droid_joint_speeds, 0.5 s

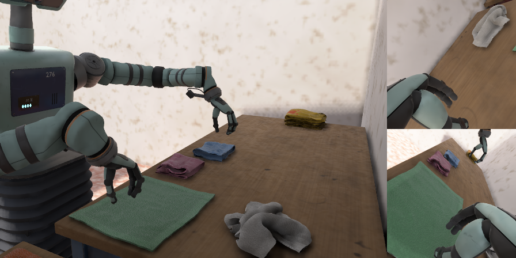R joints 51 48 -33 102 105 -87 1, 503 -133 897, 0 0 -100, 30 95 0, 33, tips 13 17 105, 18 62 105, 4 62 105. L joints 48 76 -34 101 88 -72 45, 563 348 942, 0 0 -100, -98 18 0, 32, tips 12 -17 105, 18 -62 106, 4 -62 105. Torso joints 219. Base. Camera 912 -646 1214, -41 88 -25, 91 42 1

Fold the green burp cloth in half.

[0.04, 0.04, -0.04, 0.11, -0.40, 0.12, 0.66, 0.58, 0.000, 0.000, 0.000, 0.000, 0.000, 0.000, 0.000, 0.000, 0.000, 0.19, -0.20, -0.14, 0.09, -0.16, -0.21, 0.38, 0.58, 0.000, 0.000, 0.000, 0.000, 0.000, 0.000, 0.000, 0.000, 0.000, 0.000, 0.000, 0.000, 0.000]
